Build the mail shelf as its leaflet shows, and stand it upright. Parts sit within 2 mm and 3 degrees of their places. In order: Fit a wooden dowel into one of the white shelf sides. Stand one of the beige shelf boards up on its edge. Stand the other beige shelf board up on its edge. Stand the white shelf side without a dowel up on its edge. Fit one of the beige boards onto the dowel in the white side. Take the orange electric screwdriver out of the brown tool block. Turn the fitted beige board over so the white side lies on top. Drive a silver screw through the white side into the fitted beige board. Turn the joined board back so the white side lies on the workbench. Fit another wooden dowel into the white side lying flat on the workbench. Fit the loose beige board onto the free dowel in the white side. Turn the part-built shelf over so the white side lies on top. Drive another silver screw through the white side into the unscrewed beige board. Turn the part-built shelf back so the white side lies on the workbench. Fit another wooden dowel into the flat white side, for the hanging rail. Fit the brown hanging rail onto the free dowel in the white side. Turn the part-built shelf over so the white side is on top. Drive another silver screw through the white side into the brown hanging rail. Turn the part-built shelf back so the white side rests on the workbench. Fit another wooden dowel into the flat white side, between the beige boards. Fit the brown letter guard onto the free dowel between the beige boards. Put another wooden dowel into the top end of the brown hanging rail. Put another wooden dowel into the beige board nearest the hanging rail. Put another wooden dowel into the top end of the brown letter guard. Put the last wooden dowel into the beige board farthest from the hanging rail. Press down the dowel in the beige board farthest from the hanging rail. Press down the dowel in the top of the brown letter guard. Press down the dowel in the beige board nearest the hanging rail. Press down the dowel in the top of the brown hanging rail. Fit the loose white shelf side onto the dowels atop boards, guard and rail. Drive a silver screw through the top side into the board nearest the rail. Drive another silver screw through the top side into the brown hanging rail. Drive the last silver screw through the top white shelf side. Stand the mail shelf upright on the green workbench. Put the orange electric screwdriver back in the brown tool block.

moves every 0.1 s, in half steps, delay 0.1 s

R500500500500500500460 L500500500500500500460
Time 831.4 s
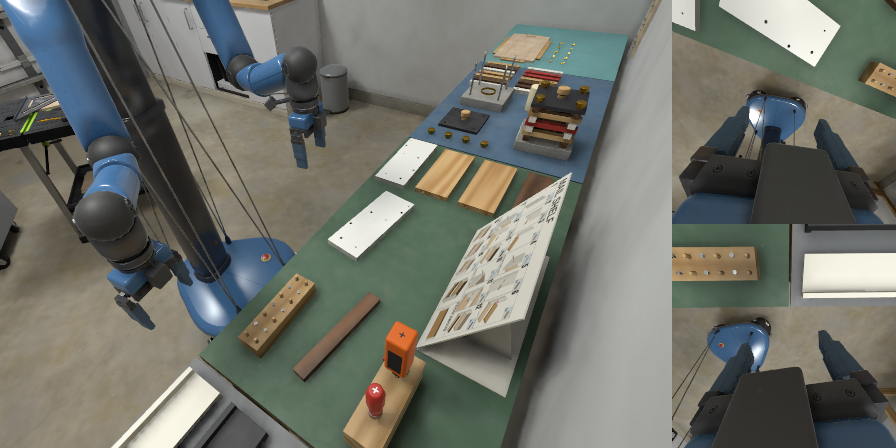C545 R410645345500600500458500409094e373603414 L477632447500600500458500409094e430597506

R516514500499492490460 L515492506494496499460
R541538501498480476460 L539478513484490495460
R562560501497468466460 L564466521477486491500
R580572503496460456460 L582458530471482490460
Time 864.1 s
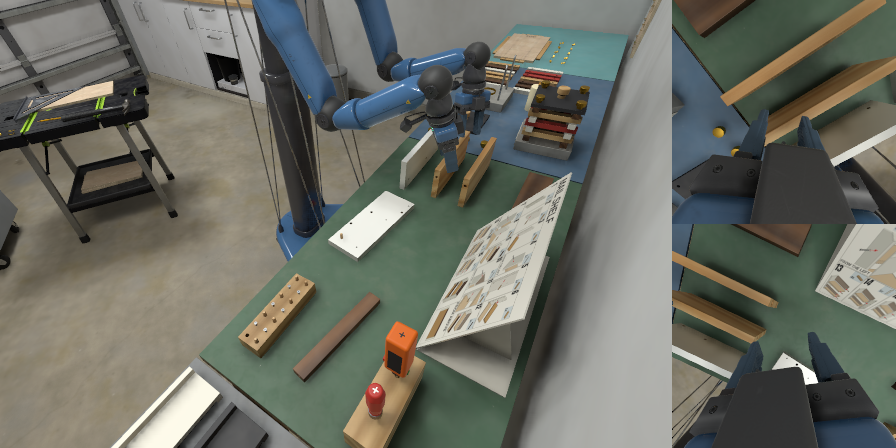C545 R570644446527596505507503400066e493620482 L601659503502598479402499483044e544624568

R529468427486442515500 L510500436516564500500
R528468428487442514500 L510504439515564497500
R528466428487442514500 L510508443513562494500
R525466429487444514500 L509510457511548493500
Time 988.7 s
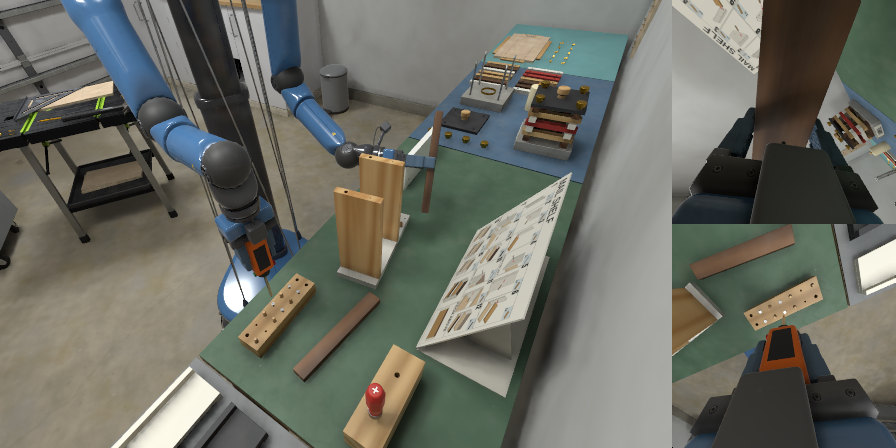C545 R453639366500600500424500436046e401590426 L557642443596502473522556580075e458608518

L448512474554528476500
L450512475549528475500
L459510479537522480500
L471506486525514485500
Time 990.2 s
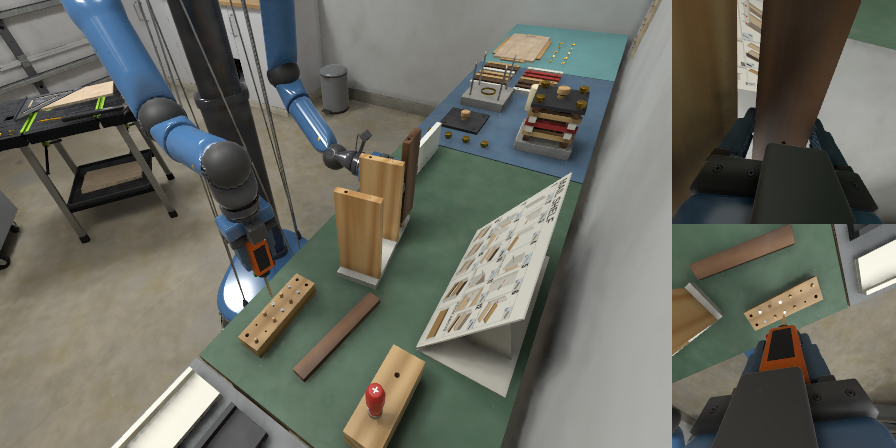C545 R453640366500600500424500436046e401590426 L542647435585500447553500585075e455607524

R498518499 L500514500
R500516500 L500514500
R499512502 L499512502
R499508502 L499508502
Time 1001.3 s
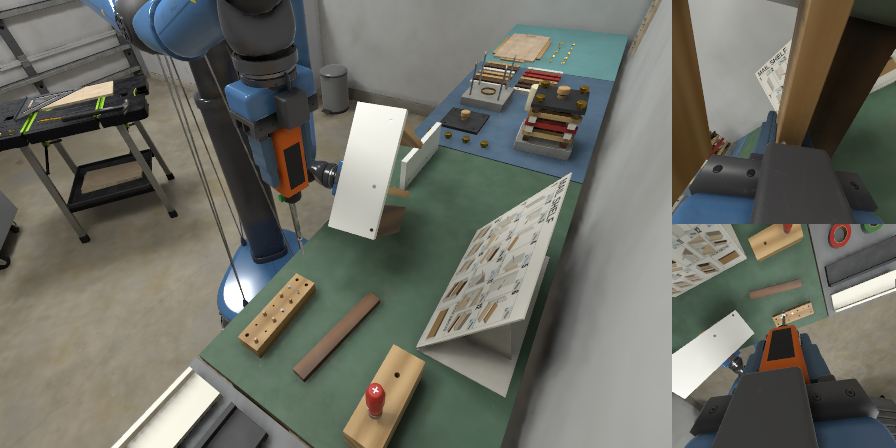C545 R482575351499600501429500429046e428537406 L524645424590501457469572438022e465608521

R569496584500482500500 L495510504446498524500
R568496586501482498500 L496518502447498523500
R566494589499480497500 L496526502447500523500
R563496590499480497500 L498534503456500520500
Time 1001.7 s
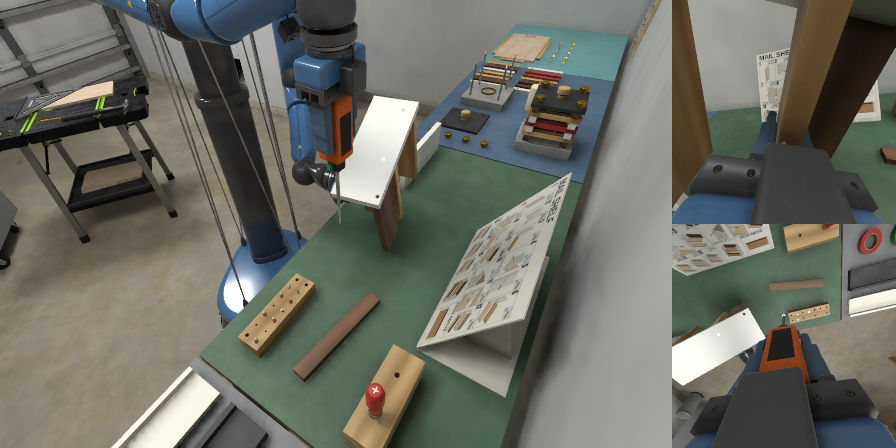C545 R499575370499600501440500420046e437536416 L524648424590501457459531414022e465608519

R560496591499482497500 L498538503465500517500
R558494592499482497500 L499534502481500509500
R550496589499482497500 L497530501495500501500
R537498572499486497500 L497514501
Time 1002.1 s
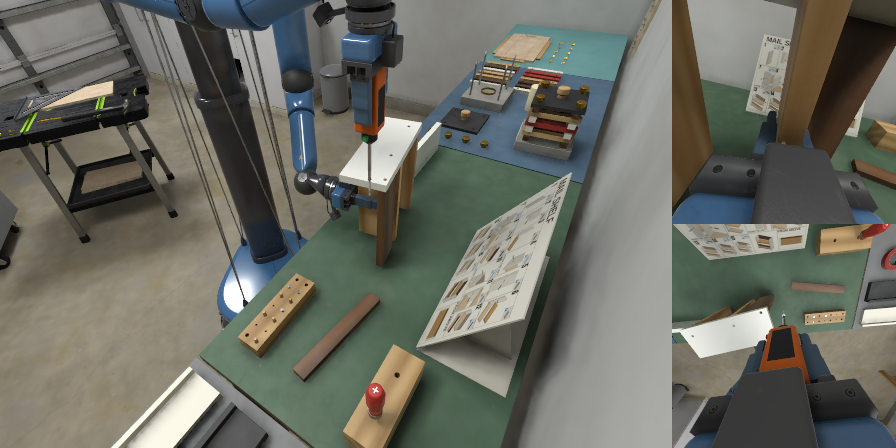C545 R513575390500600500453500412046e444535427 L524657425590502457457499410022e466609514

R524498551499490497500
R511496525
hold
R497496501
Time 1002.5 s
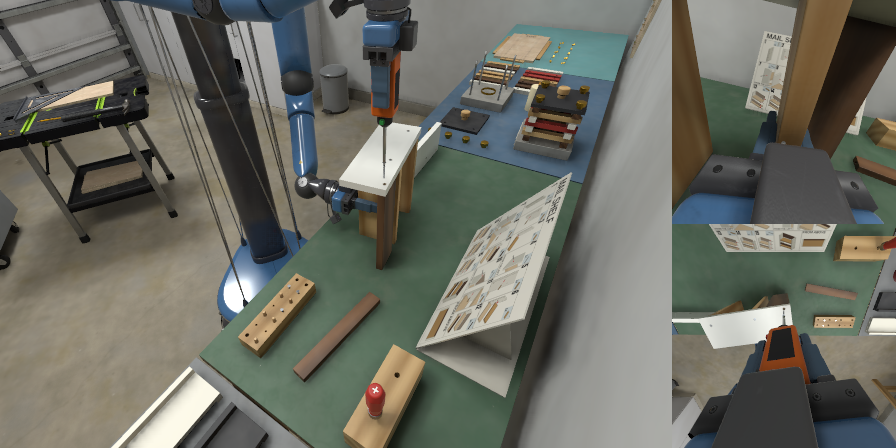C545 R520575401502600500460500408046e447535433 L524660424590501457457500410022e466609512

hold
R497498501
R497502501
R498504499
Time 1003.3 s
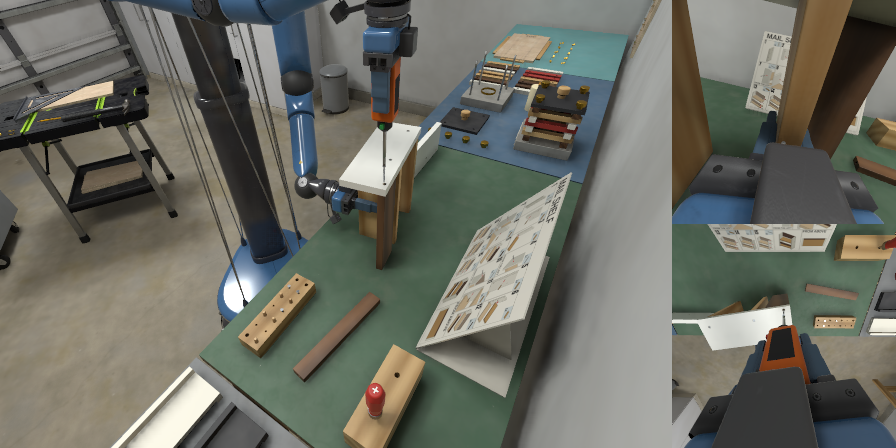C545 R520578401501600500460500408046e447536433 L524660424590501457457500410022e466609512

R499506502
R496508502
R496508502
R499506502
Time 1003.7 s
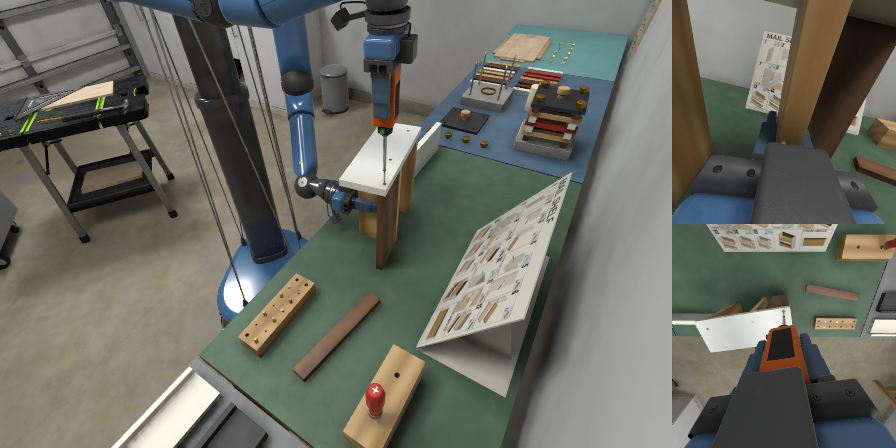C545 R520580401502600500460500408046e447537433 L524660424590501457457500410022e466609512

R499508502
R499508502
R499508502
R497506501
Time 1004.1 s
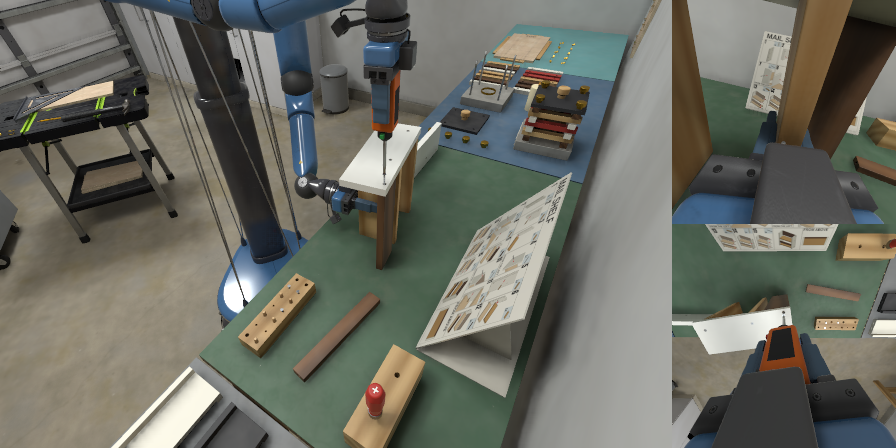C545 R520583401502600500460500408046e447538433 L524660424590501457457500410022e466609512

R497506501
R496510502
R499496502 L499494502501500498500
R497496501
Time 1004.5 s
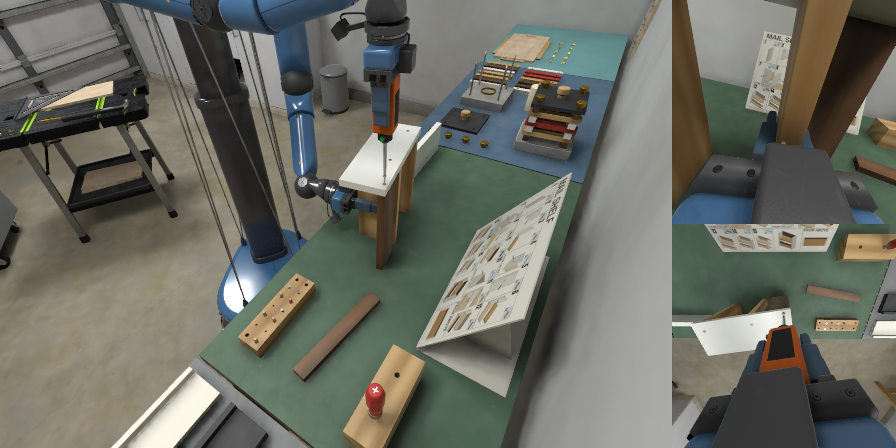C545 R520584401502600500460500408046e446538433 L524660424590501457457500410022e466609512

hold
hold
hold
hold
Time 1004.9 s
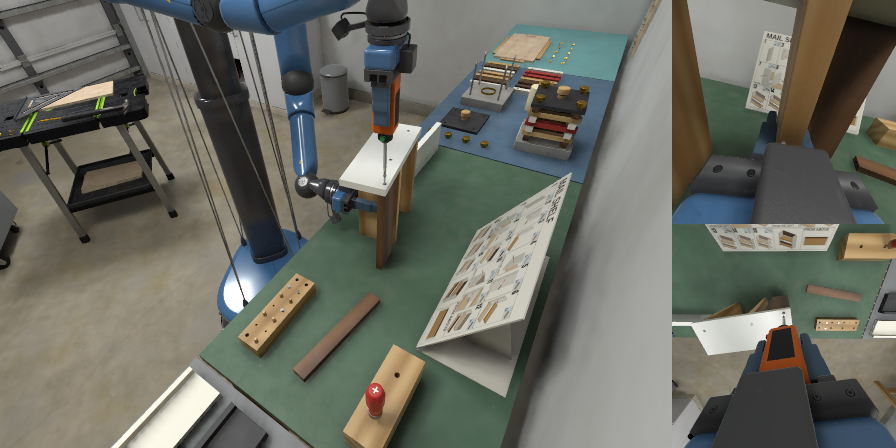C545 R520583401502600500460501408046e446538433 L524659425590501456456500410022e466609513

hold
hold
R497502501
R496508502
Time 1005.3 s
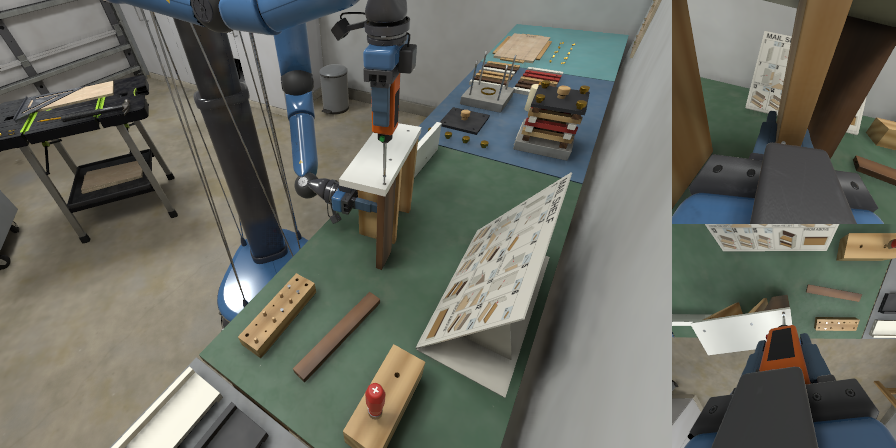C545 R520583401502600500460501408046e446538433 L524659425590501456456500410022e466609513

R496514502
R497520501
R497526501
R497532501
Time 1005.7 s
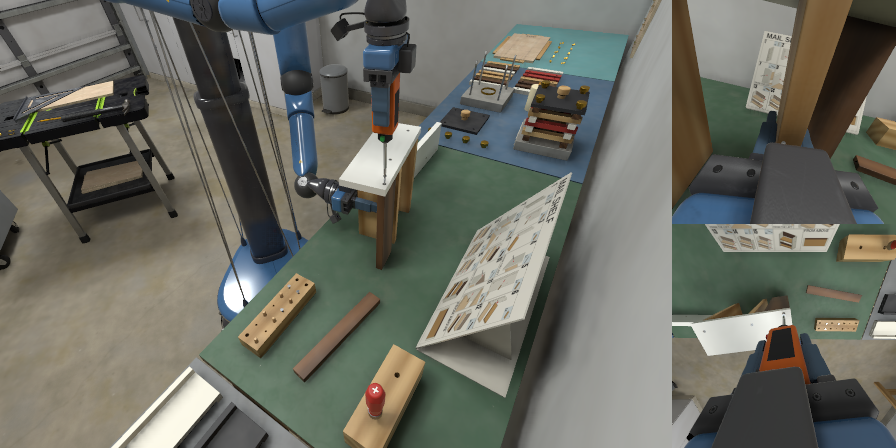C545 R520584401502600500460501408046e446538433 L524659425590501456456500410022e466609512

R497536501
R497538501
R497540501
hold
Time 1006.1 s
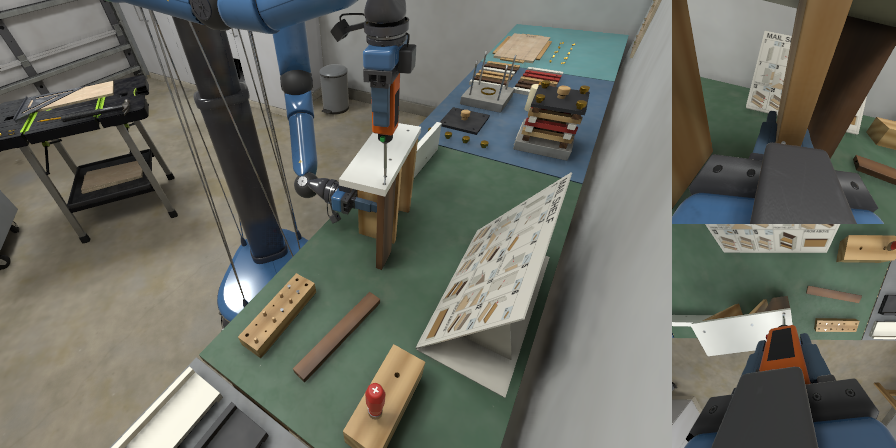C545 R520584401503600499460501408046e447538433 L524659425590501457457500410022e466609512

R498540499
R498542499
hold
hold
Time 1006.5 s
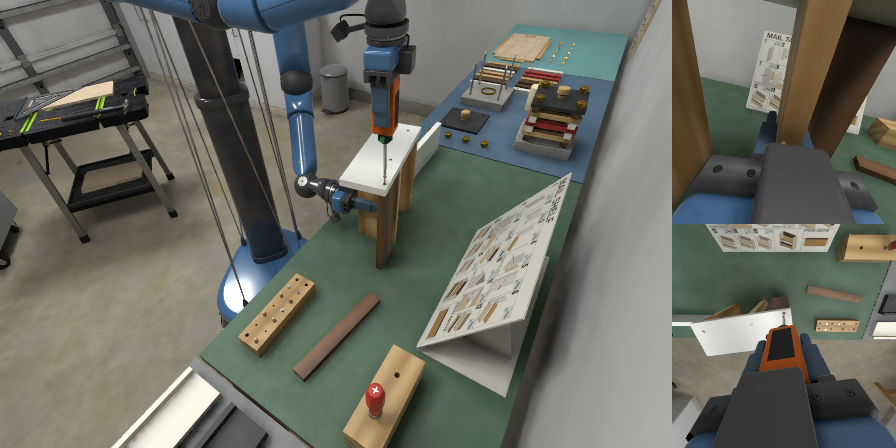C545 R520584401502600500460501408046e447538433 L524659425590501457457500410022e466609512

R498542499
hold
R498542499
hold
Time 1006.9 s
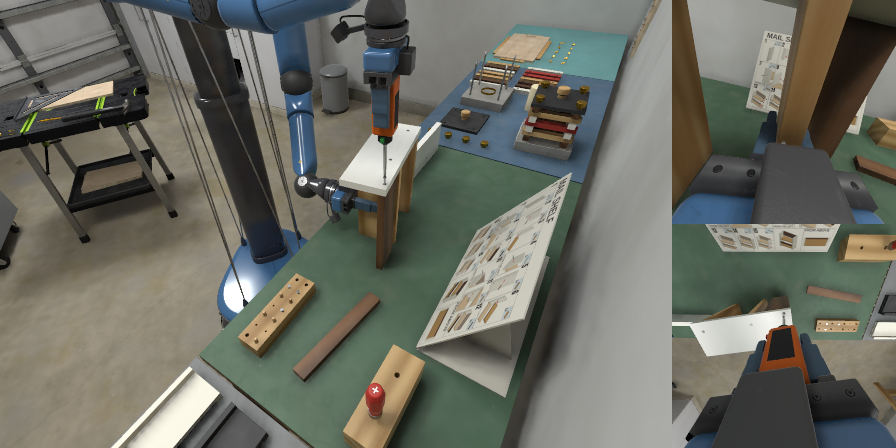C545 R520584401502600500461501408046e447538433 L524659425590501457457500410022e466609512

R498542499
R498542499
R498542499
R498544499
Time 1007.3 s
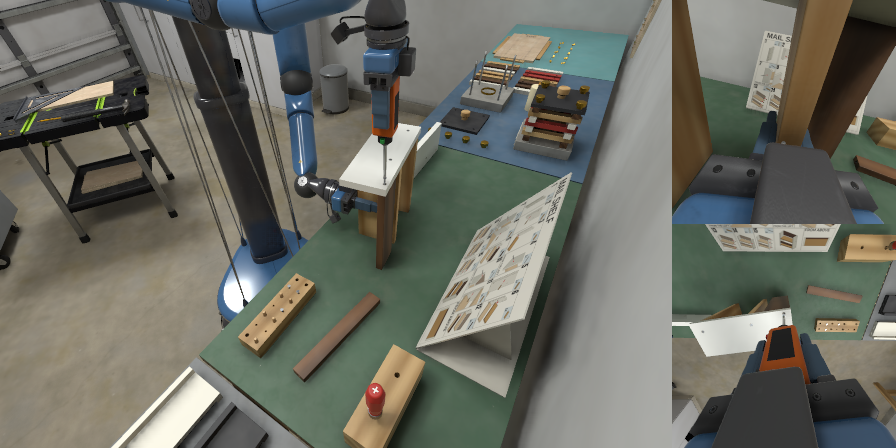C545 R520585401502600500461501408046e447538433 L524659425590501457457500410022e466609512

hold
hold
R498544499
hold
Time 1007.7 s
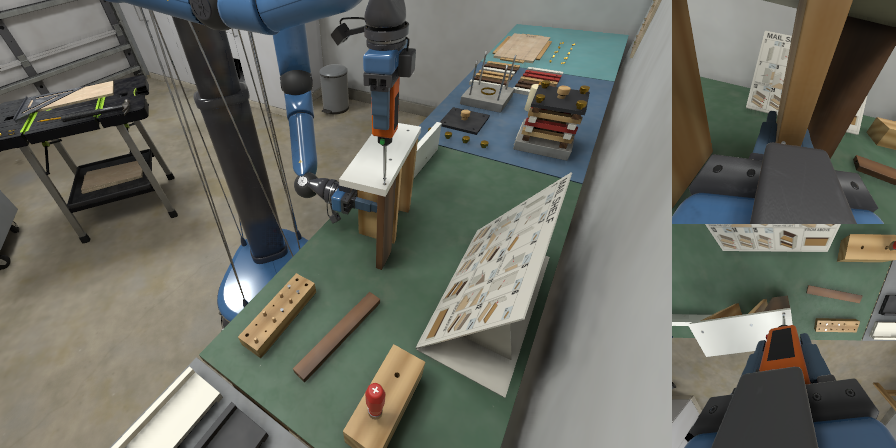C545 R520585401502600500461501408046e447538433 L524659425590501457457500410022e466609512

hold
hold
R498542499
R498542499
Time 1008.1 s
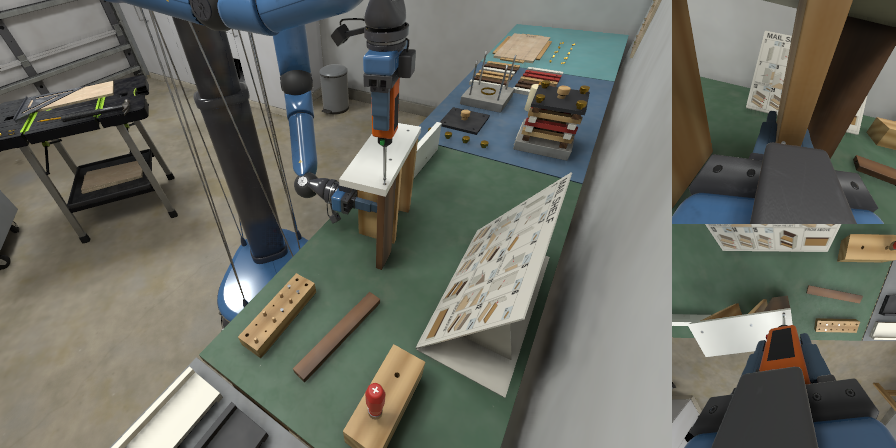C545 R520586401502600500461501408046e446538433 L524659425590501457457500410022e466609512

R498544499
hold
hold
hold
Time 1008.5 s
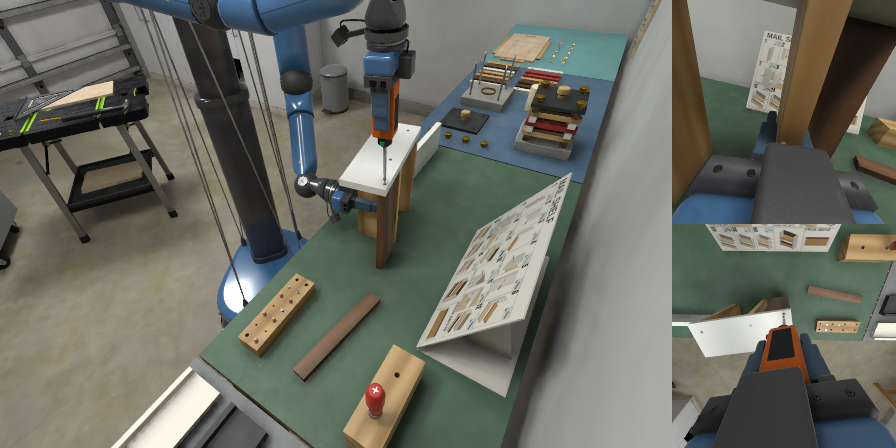C545 R520586401502600500461501408046e446538433 L524659425590501457457500410022e466609512

R498542499
R498542499
R498542499
R498542499
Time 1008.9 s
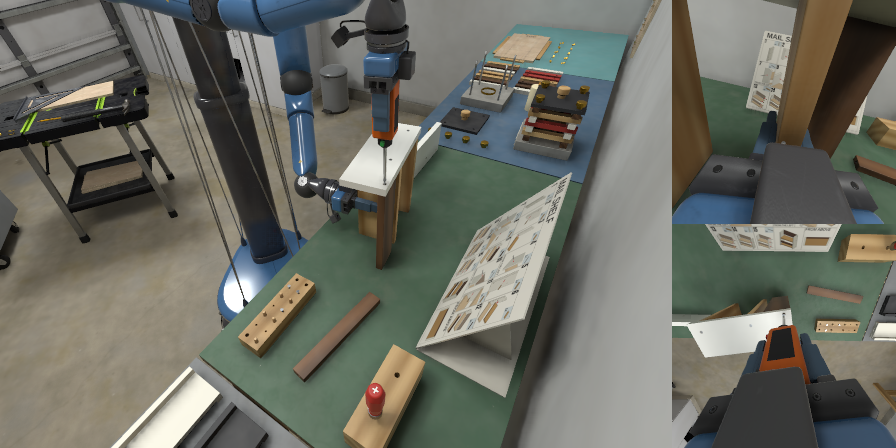C545 R520586401502600500461501408046e446538433 L524659425590501457457500410022e466609512

R498542499
R498544499
hold
hold
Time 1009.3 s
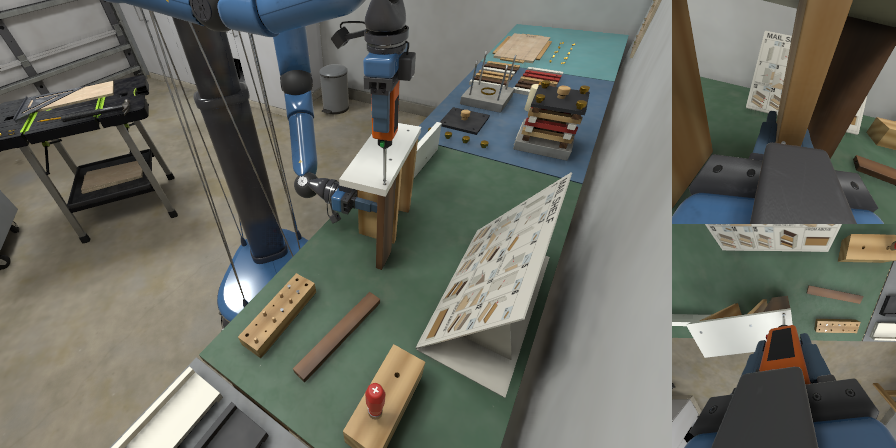C545 R520587401502600500461501408046e446538433 L524659425590501457457500410022e466609512

hold
hold
R498542499
R498542499
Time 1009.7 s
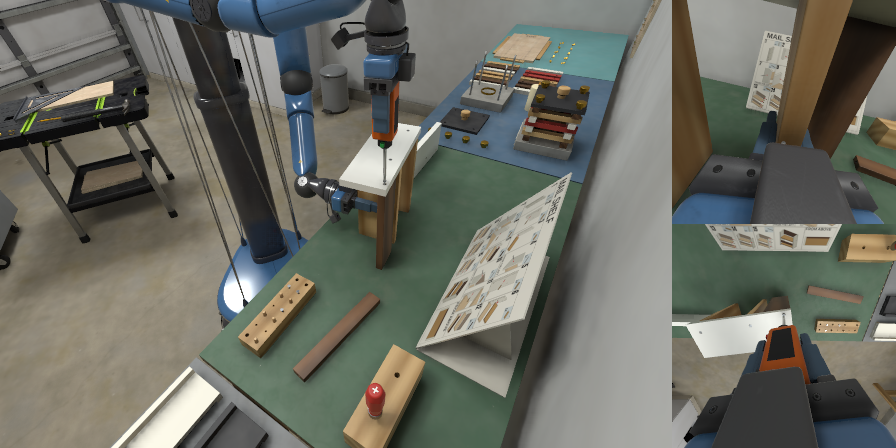C545 R520587401502600500461501408046e446538433 L524659425590501457457500410022e466609512

R498542499
R498542499
R498542499
R498542499
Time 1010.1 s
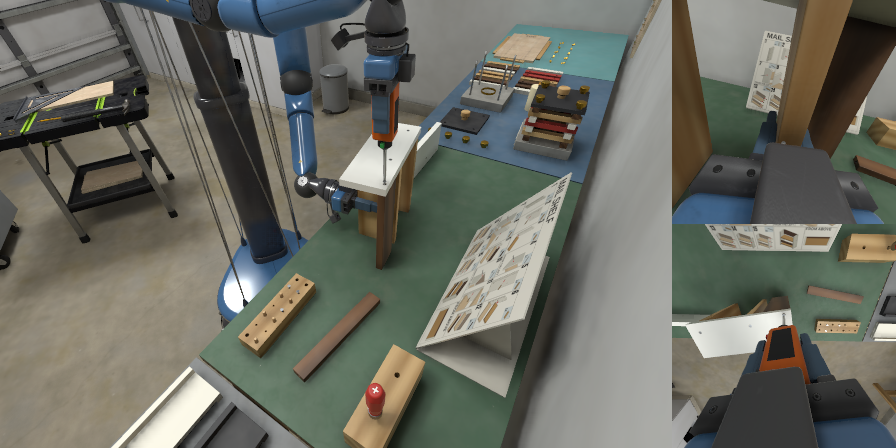C545 R520587401502600500461500408046e446538433 L524659425590501457457500410022e466609512

R498544499
hold
hold
hold
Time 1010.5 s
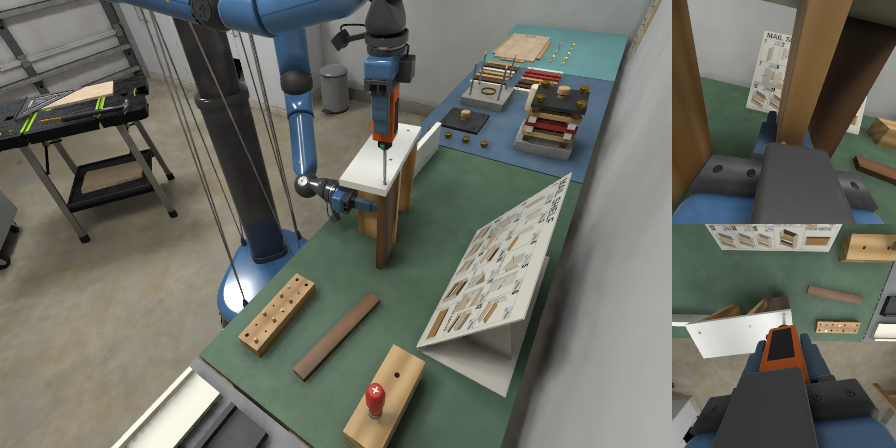C545 R520588401502600500461500408046e446538433 L524659425590501457457500410022e466609512

hold
R498542499
R498542499
R498544499
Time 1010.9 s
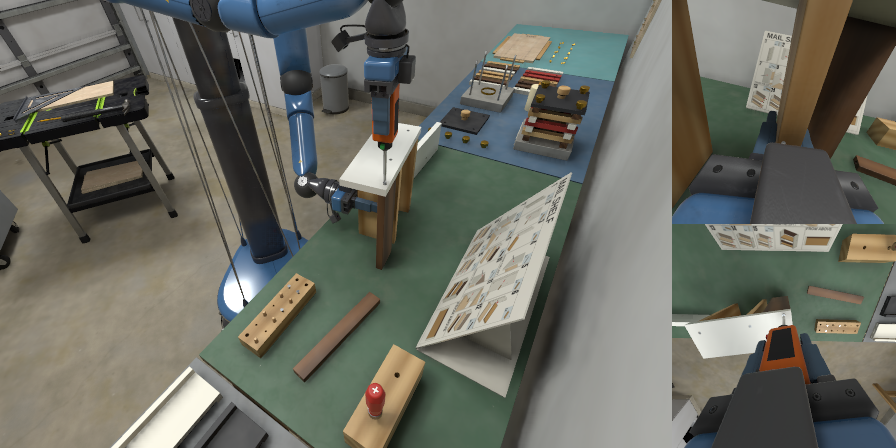C545 R520588401502600500462501408046e446538433 L524659425590501457457500410022e466609512

hold
hold
hold
hold
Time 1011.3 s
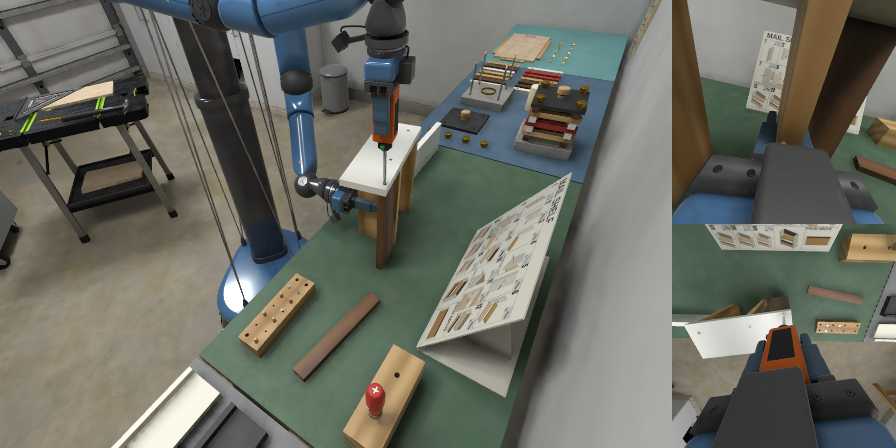C545 R520588401502600500462500408046e446538433 L524659425590501457457500410022e466609512

R498542499
R498542499
R498544499
hold
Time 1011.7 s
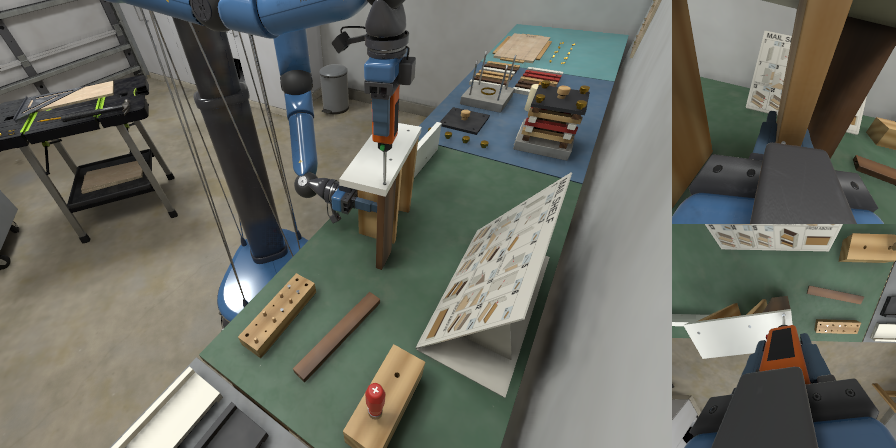C545 R520589401502600500462500408046e446538433 L524659425590501457456500410022e466609512

hold
hold
hold
R498542499
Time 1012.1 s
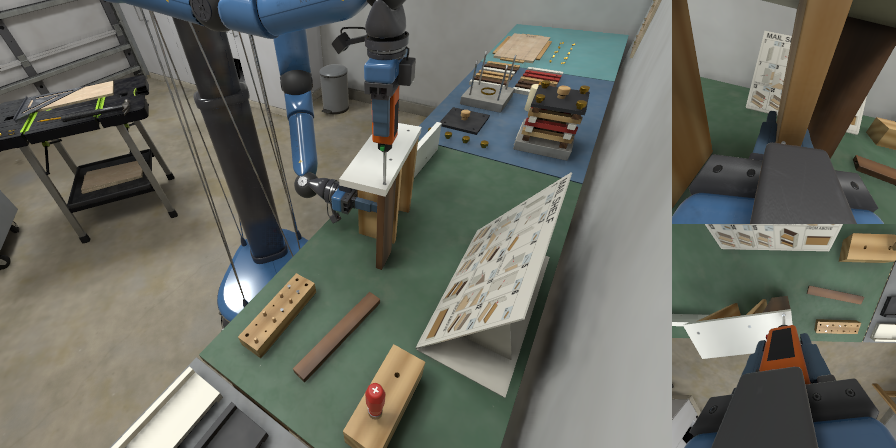C545 R520589401502600500462500408046e446538433 L524659425590501456456500410022e466609512

hold
R498542499
hold
hold
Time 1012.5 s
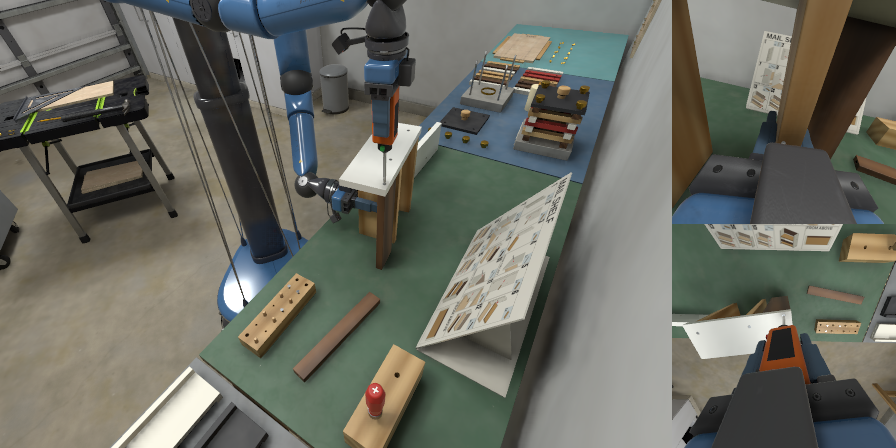C545 R520589401502600500462500408046e446538433 L524659425590501456456500410022e466609512

R497518498 L498496499
R497492498
R494468494499506502500
R486452485499506502500 L500490500503500499500
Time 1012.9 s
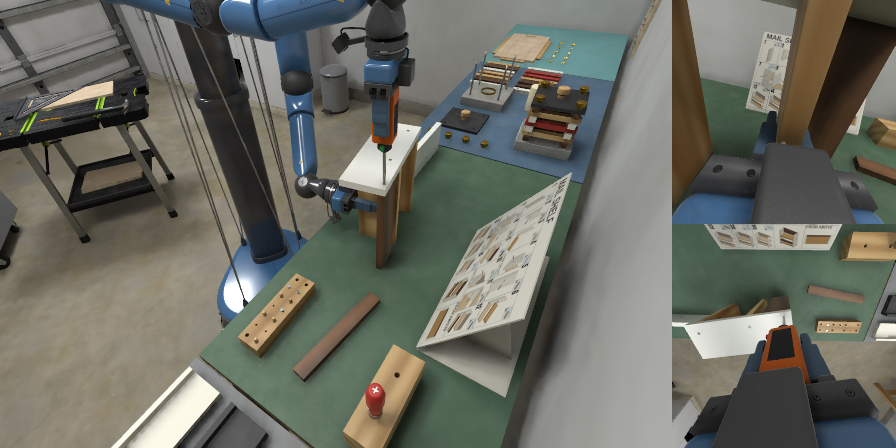C545 R520589401502600500460501408046e446540433 L524659425590500456456500410022e466609513

R462460457501510503500 L498470503510500494500
R441480431503514506500 L500448504520500489500
R429490415503518506500 L501444503538500483500
R428490409502520504500 L503448502551500476500
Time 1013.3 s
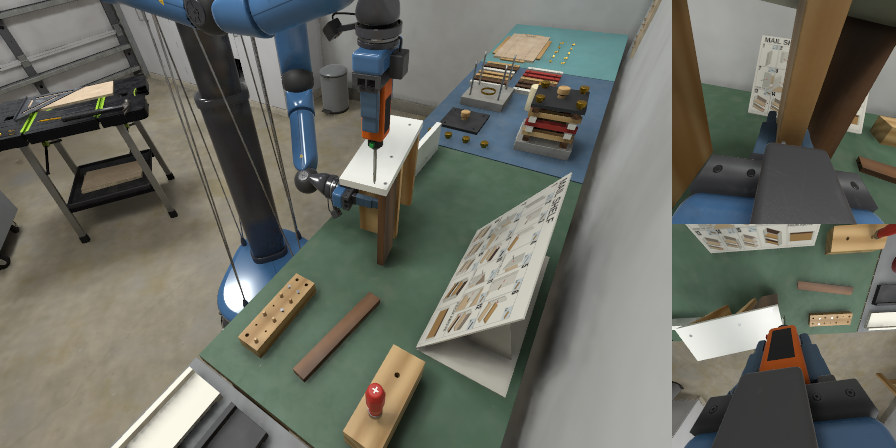C545 R513582391498600501453500412046e444538427 L524654425590503456456509410022e466609517

R425492410502520504500 L506456501555500474500
R423490413502520504500 L507466504555500474500
R421488417501520503500 L507476504555500474500
R420486419499520502500 L504486505554500476500
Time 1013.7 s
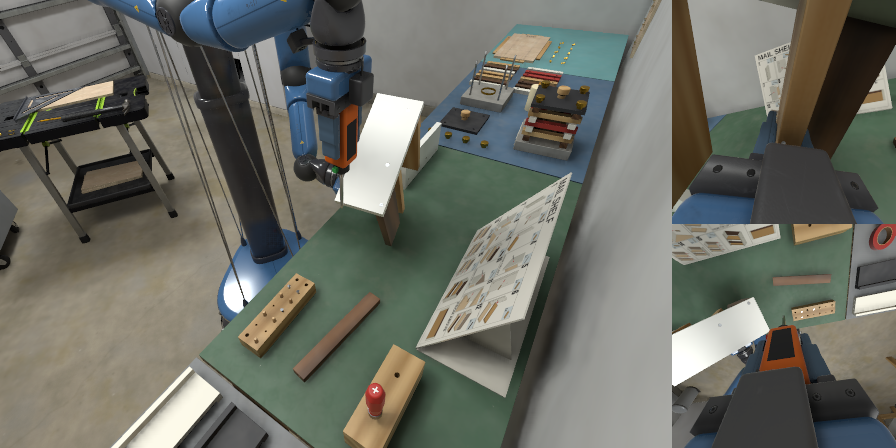C545 R497581370496600504440500420046e436539416 L526646425591506458461553425022e465608522

R417486419500520500500 L504492505554500476500
R416486421500520500500 L504494505552500475500
R415486423498520499500 L504494505551500476500
R414486424498520499500 L507492504553500477500
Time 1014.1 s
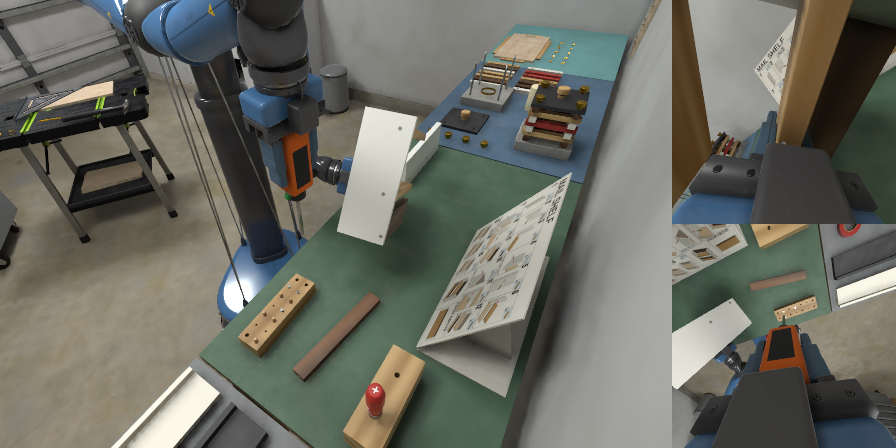C545 R479578352496600505428500430046e427539405 L528645426592508461475587457022e465608521

R412486428497520498500 L507490504553500477500
R411482430495520497500 L506490506550500478500
R409484433495520497500 L506490506550500478500
R412482437495518497500 L506488506551500476500
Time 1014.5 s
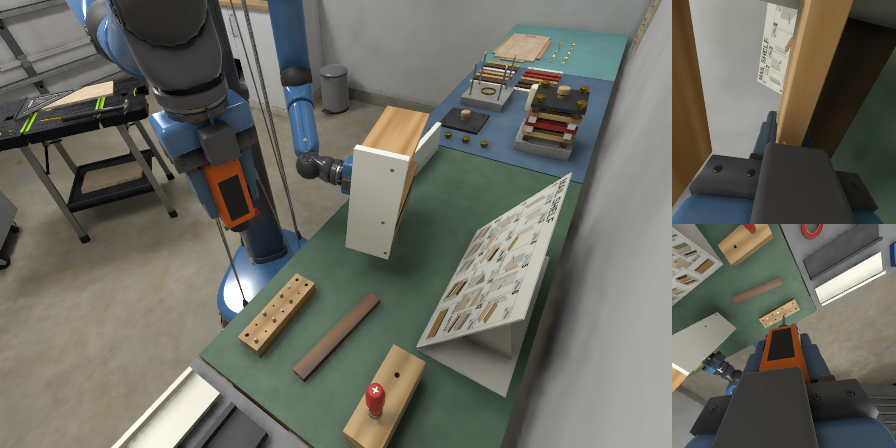C545 R462576337498600503419500441046e416539396 L529645426593509464489599495022e464608520

R429486451494514499500 L504486505550502478500
R450488466494510499500 L506486506550502478500
R474494485497506498500 L508486507548500477500
L508486507550500478500
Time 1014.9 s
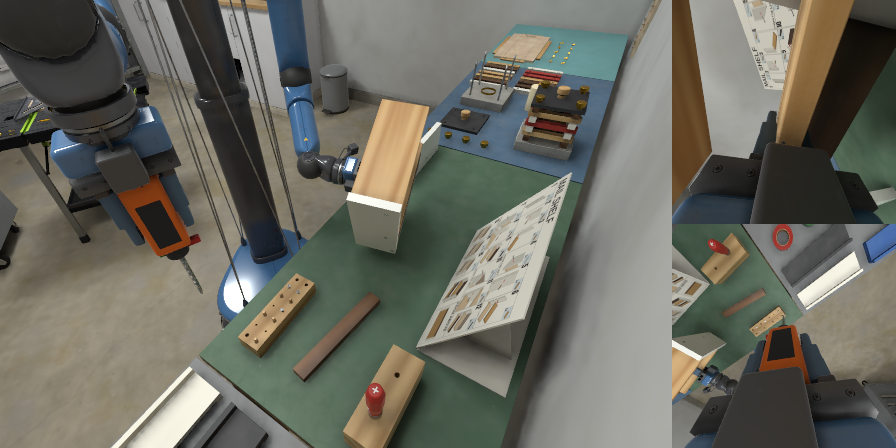C545 R444574323500600499412500452046e408538391 L531643427594508467508589544022e464608519

L507486504550500478500
L507488504550500478500
L507494504550500478500
L504504505550500478500
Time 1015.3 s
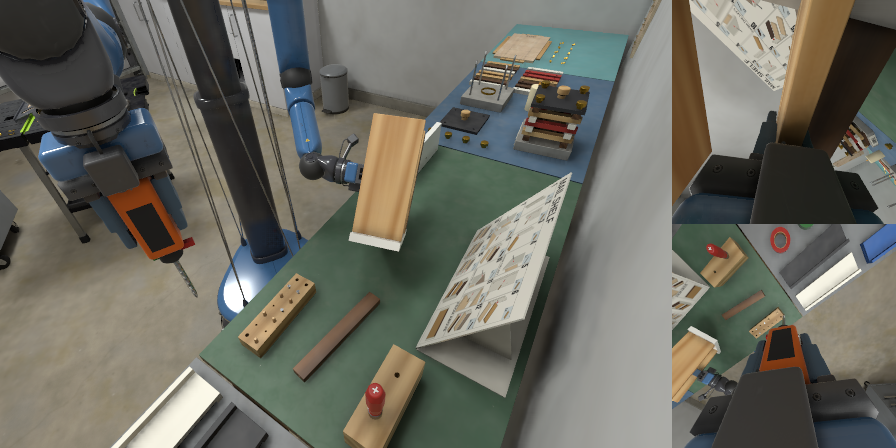C545 R444574322500600499412500453046e407538391 L534642427595505470521558578022e464609518

L504518505550500478500
L505526503550502478500
L504530505541502482500
L502530504529500487500
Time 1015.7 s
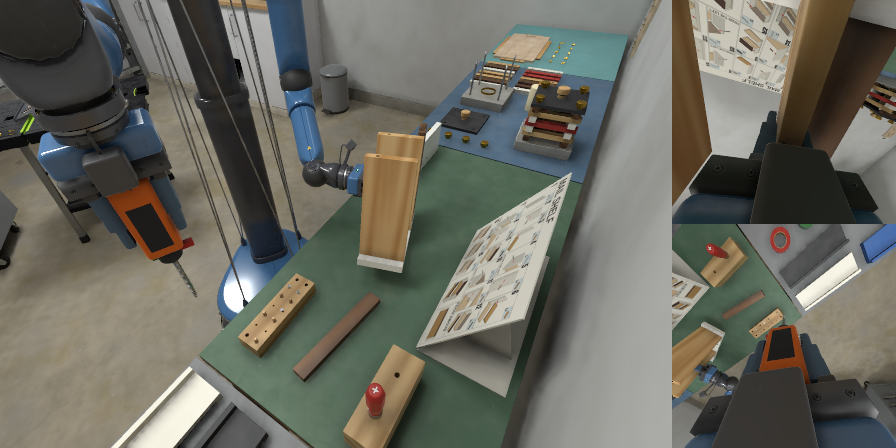C545 R444574322501600499412500453046e407538391 L535646428596501471528515595022e465609515

R498494503 L501530503516500493500
L499526502
L496514502496500500500
hold
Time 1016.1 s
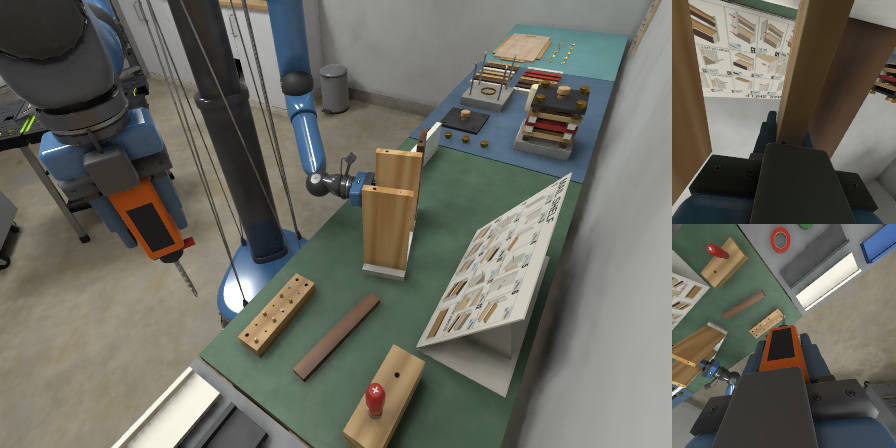C545 R444573322500600499412500453046e407538391 L536654428596500471529498596022e466609510

hold
L499496502
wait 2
R498496503
hold
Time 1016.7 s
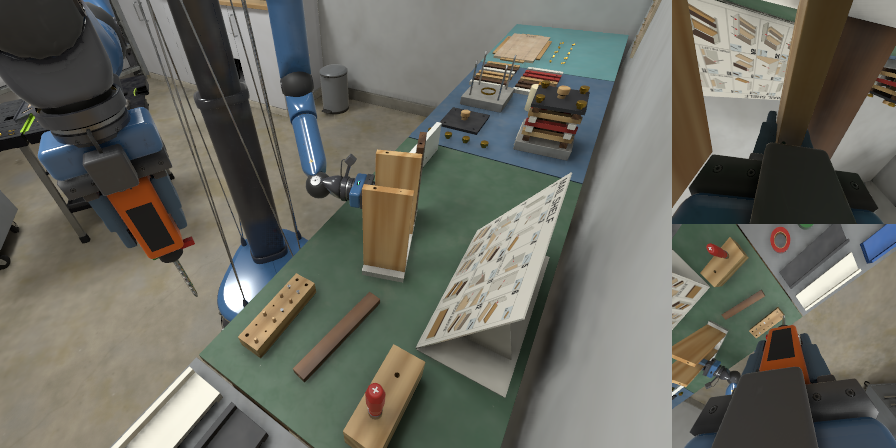C545 R444573322501600499412500453046e407538391 L536655428596500471529500596022e466609509

hold
hold
L499494502
L500496500500500500518
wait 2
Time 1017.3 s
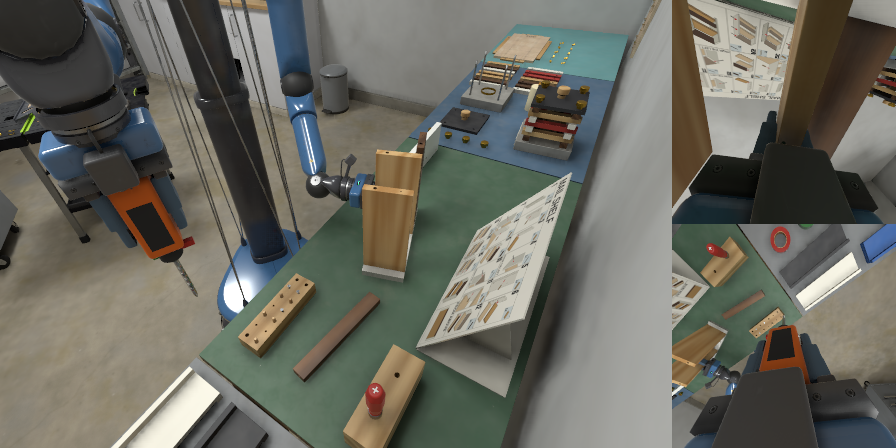C545 R444573322501600499412500453046e407539391 L536655428596500471529500596022e466609509

hold
hold
hold
hold
